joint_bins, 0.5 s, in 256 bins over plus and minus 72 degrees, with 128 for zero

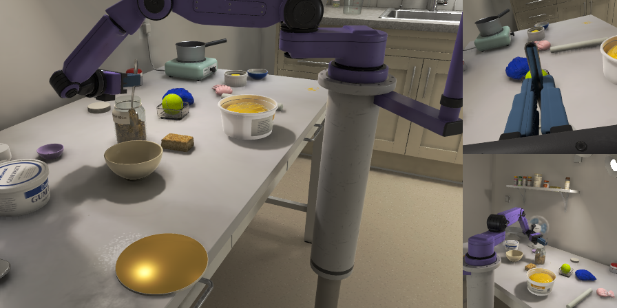R joints 19 0 81 53 -60 103 -39, 440 -341 168, -75 -63 -19, -64 77 0, 10. Camera 573 744 462, -32 -84 -43, -94 35 0

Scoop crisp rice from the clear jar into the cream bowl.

131 130 106 154 145 97 130 0
